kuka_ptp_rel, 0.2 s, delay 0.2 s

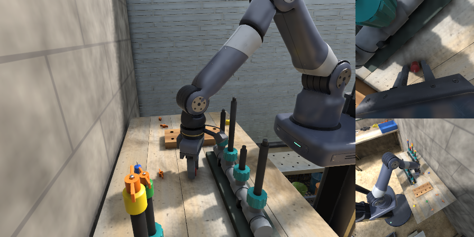R joints -17 54 77 0 49 40, 548 146 18, 0 0 -100, 40 92 0, 36. Torso joints 514. Base. Camera 628 636 401, -7 -92 -39, -99 10 -4

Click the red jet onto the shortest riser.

PTP_REL {A1 0.00, A2 0.04, A3 -0.03, A4 -0.03, A5 0.07, A6 0.02}
GRIP(11.9)
